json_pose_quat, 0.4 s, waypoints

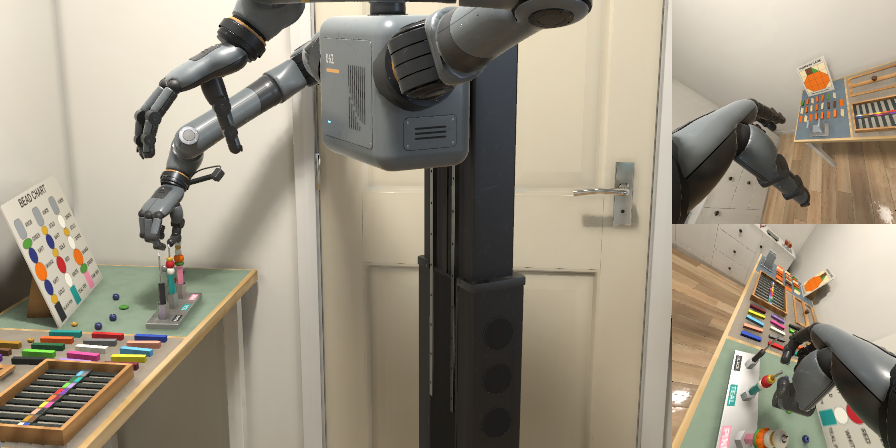R 370 -447 147, 4 5 -100, 79 61 6, 10, tips 17 28 107, 26 64 109, 6 44 74, -13 40 66. L 464 274 471, 6 -1 -100, -100 0 -6, 96, tips 17 13 122, 29 -106 123, 6 -107 125, -18 -107 121. Base. Camera 722 1417 639, -36 -90 -23, -93 38 -2
{"right": {"position": [0.370, -0.447, 0.147], "rotation": [0.006, 0.439, 0.898, 0.030], "gripper": 0.010, "thumb": [0.017, 0.028, 0.107], "index": [0.026, 0.064, 0.109], "middle": [0.006, 0.044, 0.074], "ring": [-0.013, 0.040, 0.066]}, "left": {"position": [0.464, 0.274, 0.471], "rotation": [0.017, -0.706, 0.707, -0.026], "gripper": 0.096, "thumb": [0.017, 0.013, 0.122], "index": [0.029, -0.106, 0.123], "middle": [0.006, -0.107, 0.125], "ring": [-0.018, -0.107, 0.121]}, "base": [0.000, 0.000, 0.000]}

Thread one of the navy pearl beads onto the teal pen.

{"right": {"position": [0.422, -0.450, 0.152], "rotation": [0.004, 0.372, 0.928, 0.030], "gripper": 0.012, "thumb": [0.017, 0.026, 0.107], "index": [0.026, 0.066, 0.108], "ring": [-0.013, 0.040, 0.067]}}
